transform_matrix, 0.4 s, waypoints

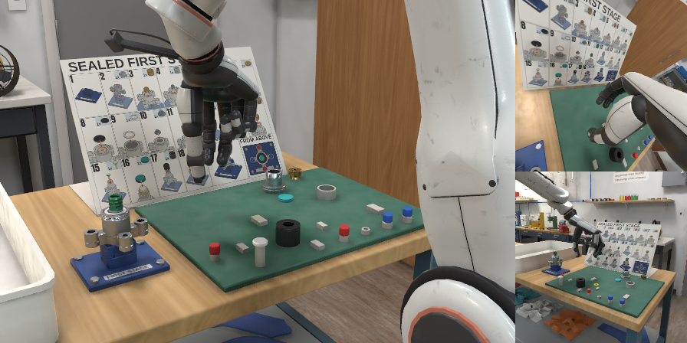R 659 -132 121, 0 1 -100, 63 -78 -1, 64, tips 21 22 177, 34 106 178, 9 108 178, -14 58 94, -30 55 85. Base. Camera -97 340 406, 75 -57 -32, -61 -79 0
matrix: 0.777 0.629 -0.001 0.659 0.629 -0.777 0.012 -0.132 0.006 -0.010 -1.000 0.121; gripper: 0.064; thumb: 0.021 0.022 0.177; index: 0.034 0.106 0.178; middle: 0.009 0.108 0.178; ring: -0.014 0.058 0.094; little: -0.030 0.055 0.085
base: 0.000 0.000 0.000

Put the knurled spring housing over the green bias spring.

matrix: 0.727 0.686 0.013 0.682 0.686 -0.727 0.001 -0.226 0.010 0.008 -1.000 0.106; gripper: 0.048; thumb: 0.021 0.028 0.176; index: 0.034 0.098 0.178; middle: 0.009 0.100 0.178; ring: -0.014 0.058 0.093; little: -0.031 0.056 0.084
